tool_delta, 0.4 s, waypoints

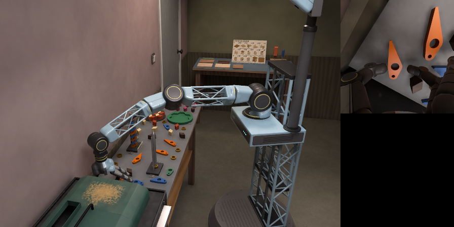R -357 999 1214, 5 100 1, 91 -5 40, 47, tips 0 -36 158, 30 125 157, 0 34 160, -30 125 157. Base. Camera 1017, -1 43 90, 100 2 0

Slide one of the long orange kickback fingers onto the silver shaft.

R500498512501501499500t500500500i500499501m500499500r500499501
